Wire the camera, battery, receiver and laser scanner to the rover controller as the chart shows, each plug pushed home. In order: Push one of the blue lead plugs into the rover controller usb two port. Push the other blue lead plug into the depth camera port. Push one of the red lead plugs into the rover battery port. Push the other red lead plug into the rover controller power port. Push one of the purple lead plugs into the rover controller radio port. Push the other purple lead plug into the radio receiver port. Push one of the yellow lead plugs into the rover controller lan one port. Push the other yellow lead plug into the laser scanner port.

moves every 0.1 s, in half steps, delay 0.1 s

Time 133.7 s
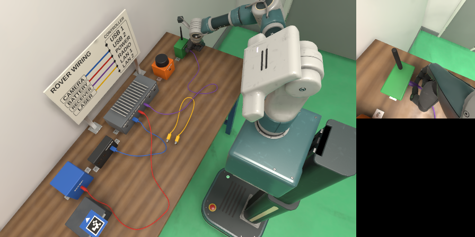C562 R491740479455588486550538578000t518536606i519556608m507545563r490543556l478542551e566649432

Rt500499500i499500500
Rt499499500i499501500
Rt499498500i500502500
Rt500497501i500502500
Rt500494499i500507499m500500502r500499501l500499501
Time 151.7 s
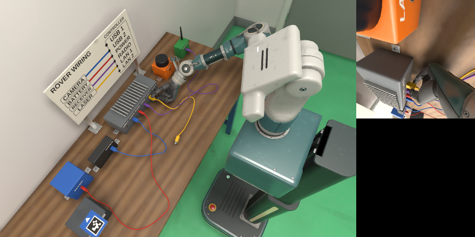C562 R446738405414503449502600503007t516531624i516563626m507545563r490543557l478542551e562675428

Rm499500506r500499506l501498506
Rt500500501r500499505
Rm500501503r500499505l500500502
Rm500500502r500500502l500500501
Rm500500502r500500502
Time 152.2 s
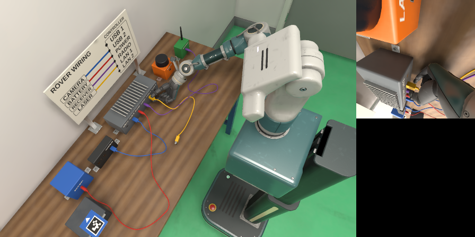C562 R446738405414503449502600503012t515528625i515566626m506545571r490540565l478540558e562675428

Rm500500502r500500501
R504498498l500499501
R516496507m500500502
R529490513503500500500l501500501
R533476512510500495500m500499501
R526460505517500488500
R517438494528498482500
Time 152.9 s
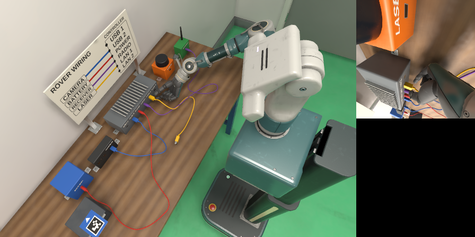C562 R451736407414506449504600506012t515528625i515566626m506544574r490540566l479539560e567672429

R515420487539498476500
R515418484543496475500
R516428482543492477500t500499500i500501500e489446506
R516452477539480482500
R515478470536468485500t500498500i500502500
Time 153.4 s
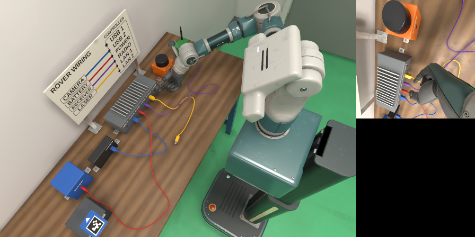C562 R456718406420538454521590538011t515528625i515566626m506543574r490540566l479539560e567655432

R514500461534458488500t500498500
R516510457532452492500
R517514456530450495500
R517516456531450496500
R517516453531450499500
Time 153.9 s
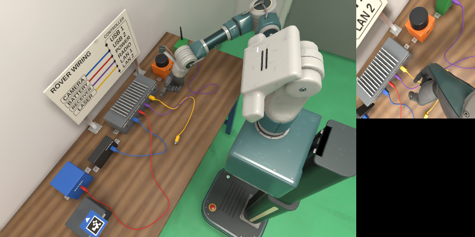C562 R461718396444560443508572569015t515526625i515568626m506543574r490540566l479539560e562651432

R517516453531450502500
R517518453528450505500e489498500
R517518453529448508500e487496499
R518516451529448510500
R520518453529450513500
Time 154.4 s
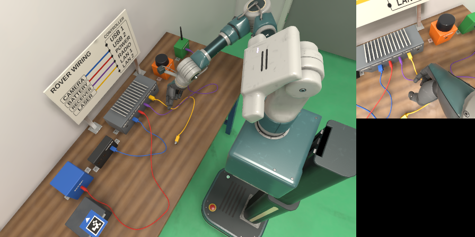C562 R466724384470576442469550581015t515526625i515568626m506543574r490540566l479539560e557651432

R520518453526450516500
R520518453525450518500
R520518453522450520500
R521520451519450523500
R521518451518452525500
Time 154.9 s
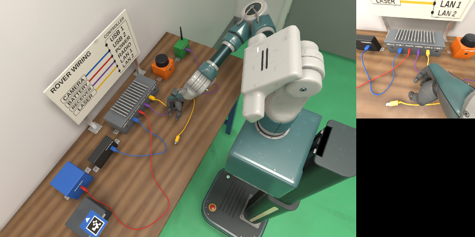C562 R472729373484585450428524565015t515526625i515568626m506543574r490540566l479539560e557655432

R521516454516454524500
R516514463515462519500e518524498
R512510473512472514500e521526498
R507504484504486507500
R503500494500496503500
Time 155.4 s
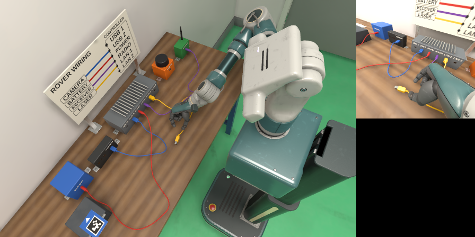C562 R477733363486589457406501534015t515526625i515568626m506543574r490540566l479539560e561662431

hold
hold
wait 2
R501502499
hold
hold
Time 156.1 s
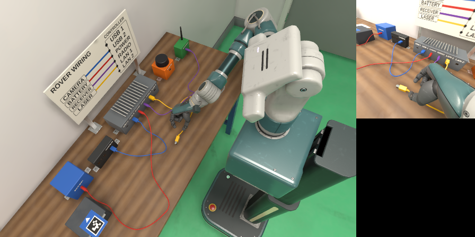C562 R477733362485589457405500532015t515526625i515568626m506543574r490540566l479539560e562662431

hold
R494512483e490520496
R488526469e485552489
R486534465500498500500e495574482
R489532471e509576478
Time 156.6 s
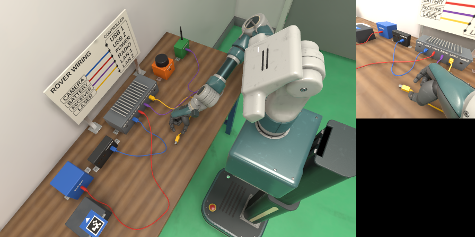C562 R475737358486589457405500532015t515526625i515568626m506543574r490540566l479539560e560668430

R495528482e516562480
R498524490e519548482
R498522496e521540484
R500520497e521534484
R500514497e514520491
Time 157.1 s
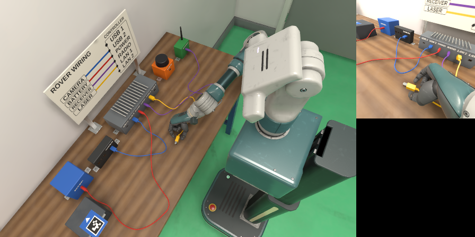C562 R474744355486589456405500531015t515526625i515568626m506543574r490540566l479539560e563683425

hold
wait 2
R500504497
R503502497t499504500i500497500
Rt499506500i500494500
Rt499506500
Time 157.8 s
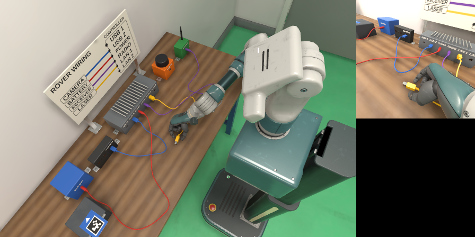C562 R474745355486589456405500531014t516526625i515567626m506543574r490540566l479539560e565686424

Rt499506500i500494500
R499502499t499507500i501494500
Rt499507499i501494500
Rt499508499i501494500
Rt499507498i501495498
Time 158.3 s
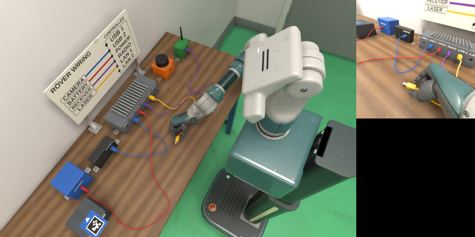C562 R474745355486589456405500531004t516532625i516559626m506543574r490540566l479539560e564686424

Rt499512496i501490496m500500498r500500498l500500498
Rt500517494i502485494m500500497r500500497
Rm500500497r500500497l500500497
Ri503485494m500500497r500500497
Rm500500497r500500497l501501498
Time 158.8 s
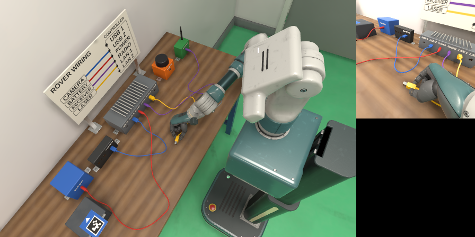C562 R474745355486589456405500531001t517534625i516557626m506544571r490540563l479539557e564686423

Rm500500497r500500497l501501498
hold
R501500499t500516494i502483493m500500497r500500497l500500498
R501490499t500517494m500500497l500500498
R503476497t500515495i502485494m500500497r500501497l500500498
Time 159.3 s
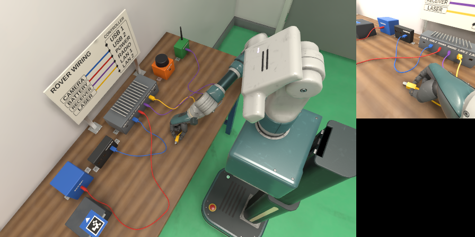C562 R474745355486589456405500532001t516534625i516557626m506544566r490540559l479540554e565686424

R501458499t501510497i502490497m500500497l500501498
R502448504498504496500t500508498i501492498m500501498
R509454528493516488500i501491497r499502499
R517462552486530476500
R522468567481538471500t501511497i502489496
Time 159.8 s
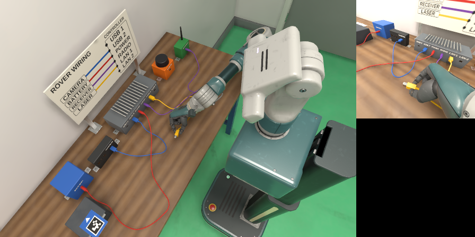C562 R475734360488588454408507539003t516533625i516558626m507545563r490542556l479541551e566680426

R521472571479542470500t501510497i502491497
R521474574478544468500i501492497
R524474574476542470500t501511497i501490497
R524474574474542473500t501512496i502488495
R524476574471542476500t501510497i502489496
